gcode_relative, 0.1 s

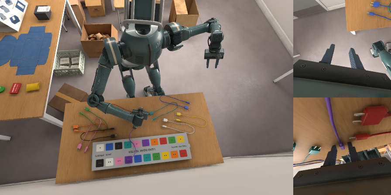R 373 -138 16, -50 30 -81, -51 -86 0, 32. L 315 398 256, 35 13 -93, -53 -79 -31, 42. Base. Camera 697 -267 1045, -37 18 -91, 36 93 4

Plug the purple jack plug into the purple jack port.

T1 G91 G1 X0.9 Y-0.2 Z0.1 A0.2 B0.1 C0.1 S0.0
